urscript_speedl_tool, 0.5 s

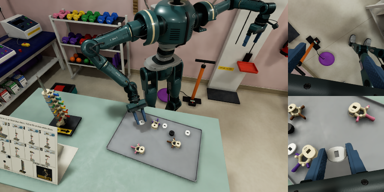R 5 763 562, 33 71 -63, -88 0 -47, 37. L 732 474 1015, 0 100 -1, -87 0 -49, 110. Base. Camera 840, 2 70 71, 100 -2 0

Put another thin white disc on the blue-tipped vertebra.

speedl(in_tool([0.016, 0.025, 0.000, -0.04, 0.00, 0.04]), a=5) # right
rq_move(180) # right
speedl(in_tool([0.000, 0.000, 0.000, 0.00, 0.00, 0.00]), a=5) # left
rq_move(0) # left
set_base([0.000, 0.000, 0.000])
